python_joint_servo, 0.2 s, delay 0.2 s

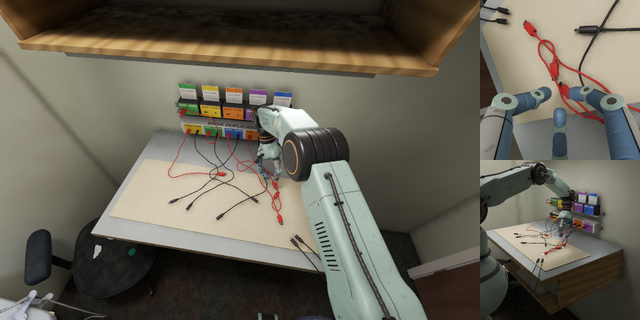R joints -19 63 51 -9 88 -10, 532 152 897, -39 -27 -88, 75 46 -48, 27, tips 0 -22 146, 19 11 146, -18 10 146. Torso joints 306. Base. Head 8 50. Camera 46 220 1555, 64 9 -77, 14 -99 0
arm.servo_j([-0.329, 1.103, 0.895, -0.157, 1.535, -0.179])
arm.gripper.move(0.027)
arm.move_thumb(0.000, -0.022, 0.146)
arm.move_index(0.019, 0.011, 0.146)
arm.move_middle(-0.018, 0.010, 0.146)
torso.move(0.306)
base.move(0.000, 0.000, 0.000)
head.move(0.141, 0.871)

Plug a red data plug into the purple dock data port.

arm.servo_j([-0.317, 1.162, 0.803, -0.123, 1.567, -0.154])
arm.gripper.move(0.026)
